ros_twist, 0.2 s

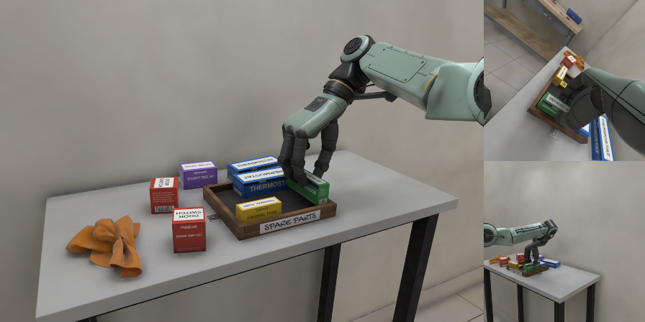R 547 -137 68, 0 4 -100, 33 94 4, 21, tips 20 35 148, 31 75 150, 8 75 150, -13 52 67. Camera 186 427 339, 65 -67 -35, -71 -70 1

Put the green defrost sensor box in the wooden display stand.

twist: {linear: {x: -0.003, y: -0.009, z: -0.039}, angular: {x: 0.00, y: 0.00, z: 0.00}}
gripper: {position: 0.006}
thumb: {thumb_x: 0.000, thumb_y: 0.000, thumb_z: 0.000}
index: {index_x: 0.000, index_y: 0.000, index_z: 0.000}
middle: {middle_x: 0.000, middle_y: 0.000, middle_z: 0.000}
ring: {ring_x: 0.000, ring_y: 0.000, ring_z: 0.000}
